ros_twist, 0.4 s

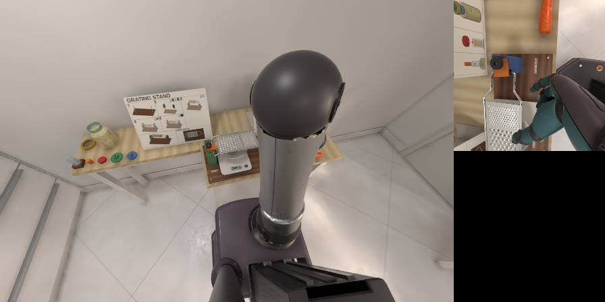R 396 -91 199, 58 64 -51, -7 -58 -81, 59, tips 15 -3 125, 15 97 125, 6 43 74, -10 40 66, -22 40 59. Base. Camera 10 147 777, 53 -5 -84, -10 -99 0

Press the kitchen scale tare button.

twist: {linear: {x: -0.005, y: 0.004, z: -0.003}, angular: {x: 0.05, y: 0.02, z: -0.04}}
gripper: {position: 0.058}
thumb: {thumb_x: 0.000, thumb_y: 0.000, thumb_z: 0.000}
index: {index_x: 0.000, index_y: 0.000, index_z: 0.000}
middle: {middle_x: 0.000, middle_y: 0.000, middle_z: 0.000}
ring: {ring_x: 0.000, ring_y: 0.000, ring_z: 0.000}
little: {little_x: 0.000, little_y: 0.000, little_z: 0.000}
cmd_vel: {linear: {x: 0.000, y: 0.000}, angular: {z: 0.000}}
